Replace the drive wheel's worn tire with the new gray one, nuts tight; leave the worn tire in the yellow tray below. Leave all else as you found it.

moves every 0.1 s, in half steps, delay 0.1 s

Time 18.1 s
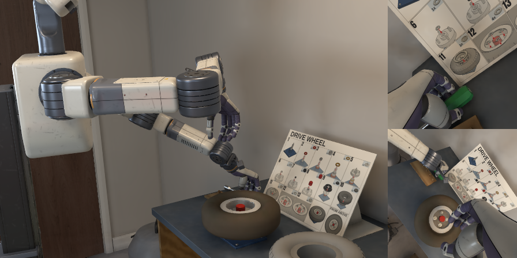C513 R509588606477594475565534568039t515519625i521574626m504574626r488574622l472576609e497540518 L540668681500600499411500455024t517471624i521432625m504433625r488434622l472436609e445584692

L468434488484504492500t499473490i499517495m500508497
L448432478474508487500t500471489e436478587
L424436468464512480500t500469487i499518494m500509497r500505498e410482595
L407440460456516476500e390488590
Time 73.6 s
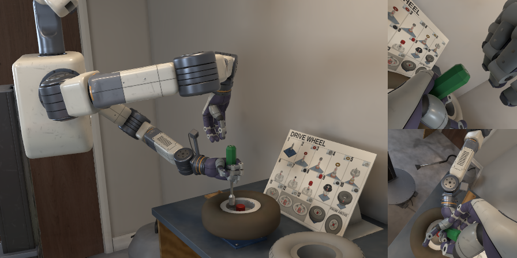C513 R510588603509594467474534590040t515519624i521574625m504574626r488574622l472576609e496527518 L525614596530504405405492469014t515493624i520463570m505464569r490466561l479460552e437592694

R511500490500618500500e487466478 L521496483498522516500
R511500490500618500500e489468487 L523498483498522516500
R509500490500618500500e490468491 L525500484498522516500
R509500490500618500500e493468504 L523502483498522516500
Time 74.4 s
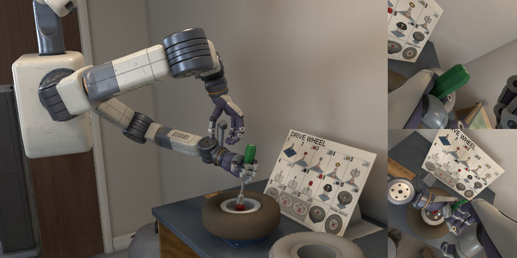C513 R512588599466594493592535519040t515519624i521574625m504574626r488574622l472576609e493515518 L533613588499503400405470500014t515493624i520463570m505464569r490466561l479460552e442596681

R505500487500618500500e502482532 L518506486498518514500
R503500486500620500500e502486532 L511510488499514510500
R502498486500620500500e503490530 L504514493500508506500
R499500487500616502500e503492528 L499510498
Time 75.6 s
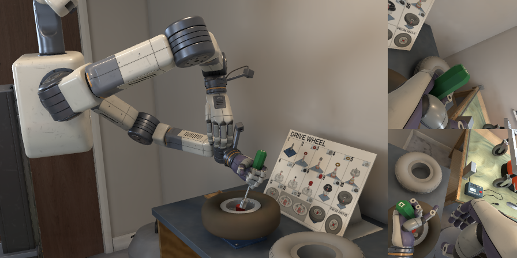C513 R514588596496594534510535407040t515519624i521574625m504574626r488574622l472576609e494511528 L535616585487501401409461511014t515493624i520463570m505464569r490466561l479460552e446595675

R498500500 L490510506494504499500
L486518507492504500500
L487520503
L492518500
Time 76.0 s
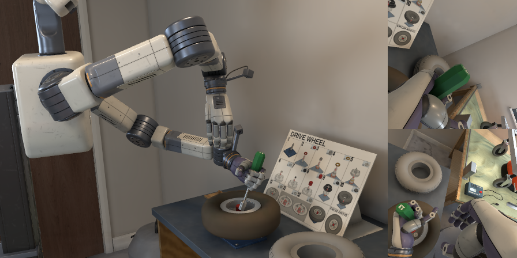C513 R514588596496594534511535407040t515519624i521574625m504574626r488574622l472576609e494511527 L533618587485497401409462515014t515493624i520463570m505464569r490466561l479460552e444599673

L498514501
L500510502
L500504500
L499502498
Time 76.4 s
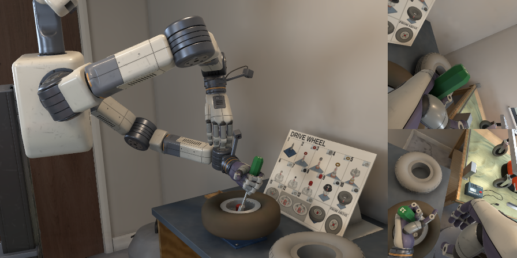C513 R514588596496594534511535407040t515519624i521574625m504574626r488574622l472576609e494511527 L532621587485497401409462515014t515493624i520463570m505464569r490466561l479460552e443600672

L496500499
L492500500
L492500500
L487502501501500494500
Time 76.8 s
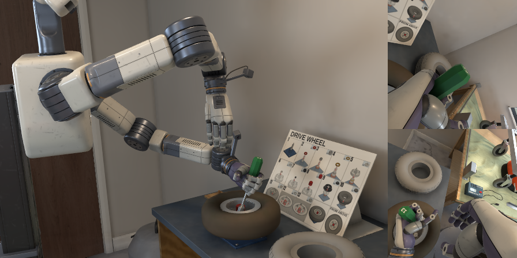C513 R514588596496594534511535407040t515519624i521574625m504574626r488574622l472576609e494511527 L531621586485497401409462515014t515493624i520463570m505464569r490466561l479460552e443600673

L477500502500500484500m501496496r500496497l501503503
L468500502498500475500l500504503
L467498502499500471500m502497495r501496496l500504503
R507512506 L467500502499500471500m501498494l500503503
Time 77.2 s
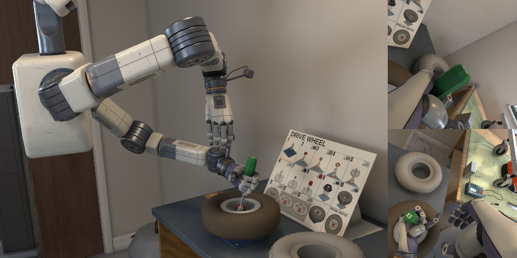C513 R514588596496594534511535407040t515519624i521574625m504574626r488574622l472576609e494511527 L527621587485499401405474515015t515493624i520463570m506464569r490465561l479463555e437605673

R525534517 L469504500497500470500m501498493l500501501
R539552525 L473504499498500475500m499498493r501496496l501499498
R546560528 L484502500498500483500
R539560525 L491502502498498491500
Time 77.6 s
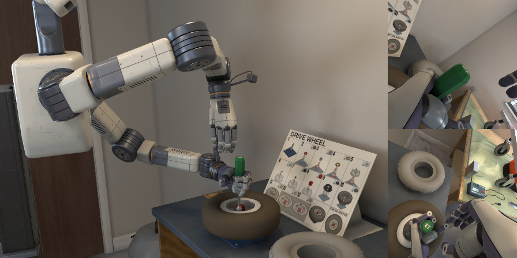C513 R519595599496594534511535407040t515519624i521574625m504574626r488574622l472576609e496517533 L521622587484501401401493515014t515493624i520463570m506464568r491465561l479464556e430610671

R521558514
R507552504e506520518 L498500500500500500500
R502544500e503514511
R500530500e504514509
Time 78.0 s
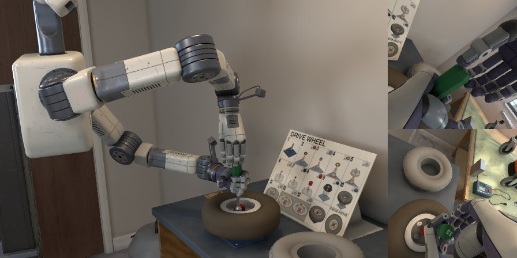C513 R524606602496594534511535407040t515519624i521574625m504574626r488574622l472576609e498523538 L520622587485501401401496515015t515493624i520463570m506464568r491465560l479463555e429611671

R500514500
R500504500
hold
hold
hold
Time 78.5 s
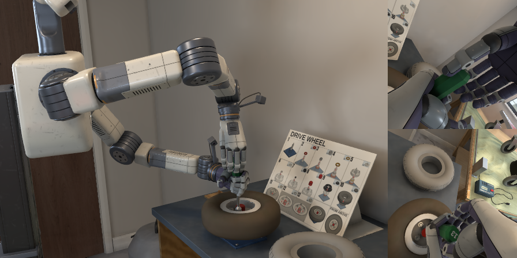C513 R524609602496594534511535407040t515519624i521574625m504574626r488574622l472576609e498524538 L520622587485501401401496515014t515493624i520463570m506464568r491465560l479463555e429611671

L500500500500500500500e493508486
Le485518469
Le480522458
Le481522452
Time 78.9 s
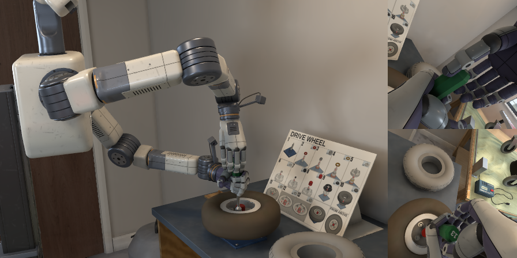C513 R524609602496594534511535407040t515519624i521574625m504574626r488574622l472576609e498524538 L520622587485501401401496515014t515493624i520463570m506464568r491465560l479463555e427614666

Le482518448
Le483516444
Le486512443
Le491508456
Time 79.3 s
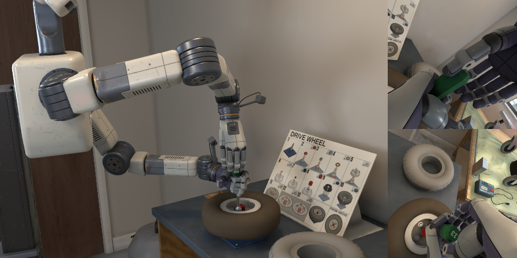C513 R524609602496594534511535407040t515519624i521574625m504574626r488574622l472576609e498524538 L520622587485501401401496515014t515493624i520463570m506464568r491465560l479463555e424617655

hold
hold
hold
Le502500509
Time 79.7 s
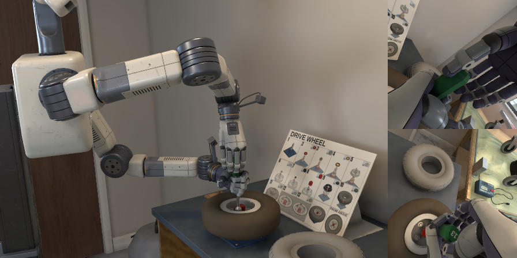C513 R524609602496594534511535407040t515519624i521574625m504574626r488574622l472576609e498524538 L520622587485501401401496515014t515493624i520463570m506464568r491465560l479463555e423617652

Le507496529
Le511492546
Le514488551
Le514486549
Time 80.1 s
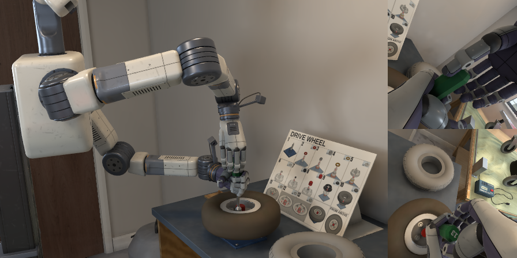C513 R524609602496594534511535407040t515519624i521574625m504574626r488574622l472576609e498524538 L520622587485501401401496515014t515493624i520463570m506464568r491465560l479463555e425616660

L500500500500498500500e513484545
L506500500500482500500e493498527
L513500497500466500500
L515500498500456500500
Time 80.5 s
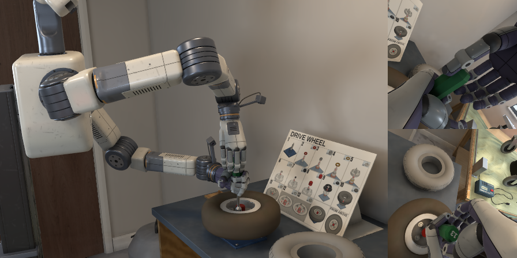C513 R524609602496594534511535407040t515519624i521574625m504574626r488574622l472576609e498524538 L522622587496501400400496504014t515493624i520463570m506464568r491465560l479464555e424615665

L516500500500452500500
L518500501500454500500
L518500501500458500500e499498520
L516498502498460500500e537470557
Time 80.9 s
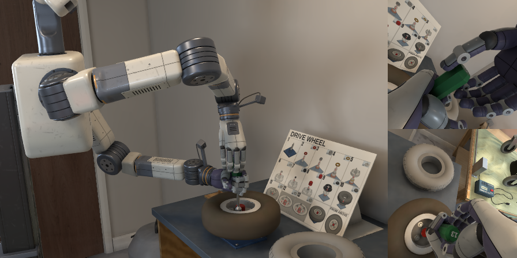C513 R523609602496594534511535407040t515519624i521574625m504574626r488574622l472576609e498524538 L527622587527502404404496473014t515493624i520463570m506464568r491465560l479463555e419618665

L515498506498458500500e548464554
L515500508498460500500e532478521
L508504502500474502500e512496495
Le501500494
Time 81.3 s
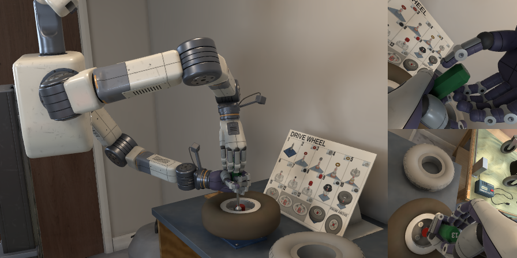C513 R524609602496594534511535407040t515519624i521574625m504574626r488574622l472576609e498524538 L530622588549500413413496451015t515493624i520463570m506464568r491465560l479464555e425613671

hold
hold
L511500505500474500500
L518500511500446502500
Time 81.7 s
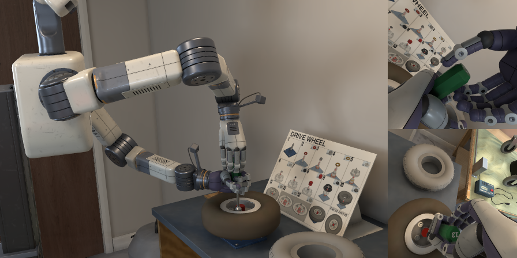C513 R524609602496594534511535407040t515519624i521574625m504574626r488574622l472576609e498524538 L531622589555501416416496446014t515493624i520463570m506464568r491465560l479464555e425614670

L519500513500432502500
L517500515500434500500
L512500511500456500500
hold
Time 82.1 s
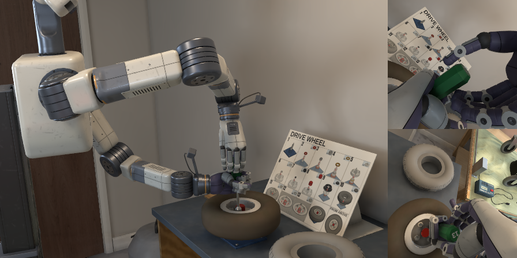C513 R524609601496594534511535407040t515519624i521574625m504574626r488574622l472576609e498524538 L536622593583501444444496417014t515493624i520463570m506464568r491465560l479463555e423617653

Lm500496497r499496498l500498499
Lr498496498l499497499
Lr498495498l499497499
Lm499497495
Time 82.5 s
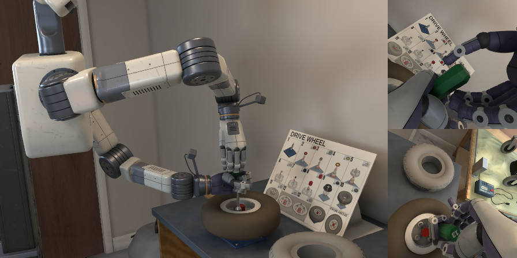C513 R524609602496594534511535407040t515519624i521574625m504574626r488574622l472576609e498524538 L536622593584501446446496416015t515493624i520463570m506464569r489464561l478461554e423617652

Rt500505500i500495500m500495500r500495500l501496500 Lm499497494r500496498l500501500
L504500501500500502500m499498493r501496497l501503500e507496504
R500500500498498500500t500505500i500495500m500494500r500494500l500496500 L507500504499500504500e512494509
Rt500504500i500494500m500495500r500495500l500496500 L507500504499500504500e511494507
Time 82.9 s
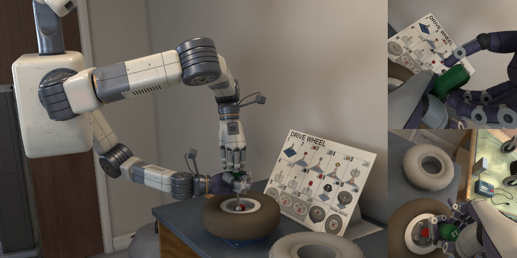C513 R524609602496594534511534407031t515523624i521570626m504569626r488569622l473572609e498524538 L537622593584502446446495416014t515493624i520463570m505464569r490464560l479462554e424617653

R500500500t500504499i500497499m500498499r500494500l500493500 Lm501496496r501497498l501500500e505498503
Rt502522494i500489497m500495498 Lr501496497
Rt504538484i499481493m500492496 L500498500l501499501
Rt504541481i499478492m500491496 Lm500497495r501496497
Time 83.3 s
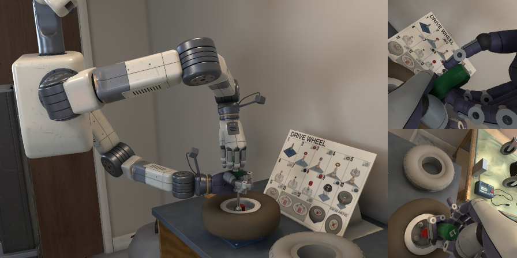C513 R524609602496594534512534407024t515527624i521568625m504564624r488563622l473566610e498524538 L537622593584503446446494416015t515493624i520463570m506464569r490464560l479462554e424617653

Rt504539483i499476492m501490497r500498500l500498500 Li500502505m501501507r501501508l501500507
Rt505536485 Lm500499510r500499511l501500508
Rt505532487i499479494m501490497 Li500501506m500497512r500499511l500499509
Rt504525491i499482495m500492498 Li500502505m500499509r500497512l501501506
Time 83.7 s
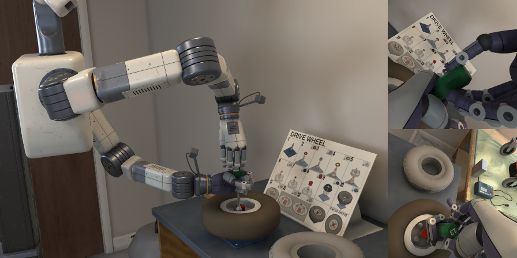C513 R524609601496594533512533406023t515529624i521569626m504566625r488561622l472564609e498524538 L537622593584503446446494416014t515493624i520465576m506463579r490465570l480462563e424617653

Rt503519494i499485496m500494498 Li500502505m500503504r500499509l501503503
Rt502513496i499488497m500496498 Li500502504m500505500r500503505l502504502
Rt501510497i499490497 Li500502504r500505501l502503502
Rt501508498i499491498 Lr500505499l501502503
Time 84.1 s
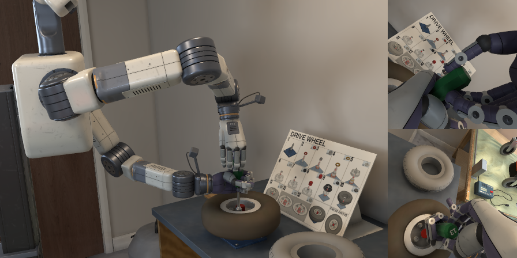C513 R524609602496594533512533406024t515528624i521569626m504565625r488561622l473564609e498524538 L537622593584503446446494416011t515493624i520467582m506467583r490467579l482466567e424617653

Rt501510497i499489497m500497499 Ll501502504
Rt502517496i499486497m500496499 Ll501501504
Rt502523492i500483495m501494498
Rt503525492i500482495m501493498 Lm500499500
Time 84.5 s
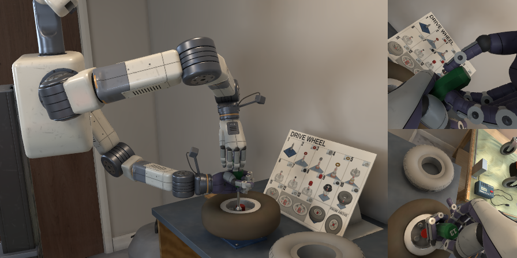C513 R524609601496594533512534406024t515528624i521569626m504565625r488561622l473564609e498524538 L537622593584503446446494416010t515493624i520468583m506467582r491470579l482468571e424617654

Rt502524492
Rt502522493i499483495
R501500502502498500500t502519494i499486496m500494498 L500502502
R501500502502494500500t502517495i499487497m500495498 L497506505
R502500500502484500500t502514496i499489497m500496498 L493508504500506500500
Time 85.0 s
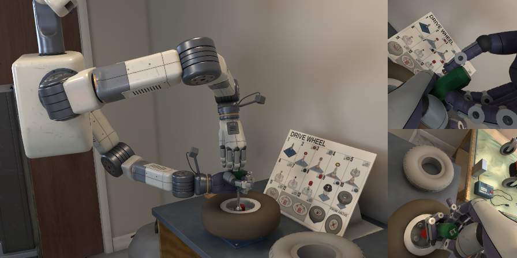C513 R524609602495594533512534407024t515528624i522569626m504565625r488561622l473564609e498524538 L537622594584503446446494416011t515493624i520468583m506466582r491470579l482468571e424617654

R502500500502466500500t501509498i499490498m500497499 L490506498500524500500
R501500502502442500500 L490502491500540500500
R503500503500412500500t501510497e497494479 L490500491500548500500
R505500505500392500500t501511497 L488500491500548500500
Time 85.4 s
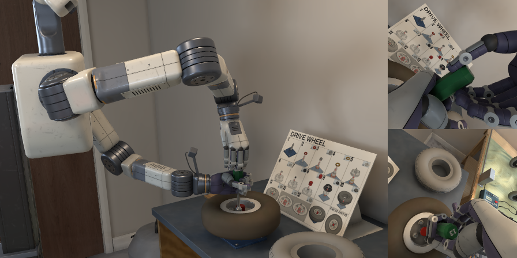C513 R523609602485594531539534415025t516527624i521569626m504564625r488561622l472564609e498524535 L534623592572503431431494428011t515493624i520468583m506466582r491470579l482468571e424616664

R505500503502384500500e496496466 L486498488500548500500
R503500505502380500500t501514496i499489497 L488500491502544500500
R501500504502380500500t501517495i499487496m501497498e496502466 L493500494502526500500
R499500506500380500500t501519494i499486496m501496498
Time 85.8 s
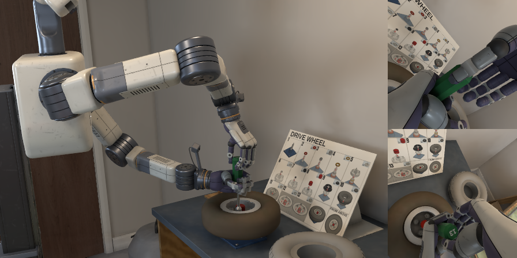C513 R524609602468594511589534469025t516527624i521569626m504564625r488561622l473564609e497523529 L531623590548503412413494452011t515493624i520468583m506466582r491470579l482468571e426612673

R497500505500378500500t501521494i499485496
R496500507501380502500t501523492i499483495m500494498e497516470
R497500505501384502500t501524492e499518479
R495500503500384502500t501522492
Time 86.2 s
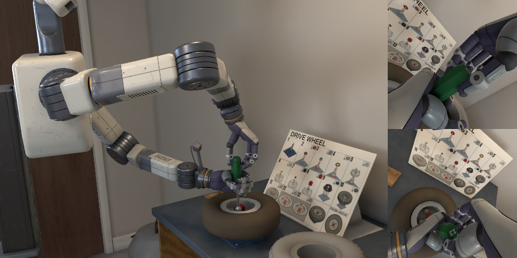C513 R524609602470594483582534545024t516527624i520569625m504564624r488561622l472564609e497526523 L531623589547504412412494453011t515493624i520468583m506466582r491470579l482468571e426612673

R493500502500386502500t501521493i500484495
R494500500500384502500e503530497
R492500498500382502500t501520494i500485496m501495498
R492500498500382500500t501519494
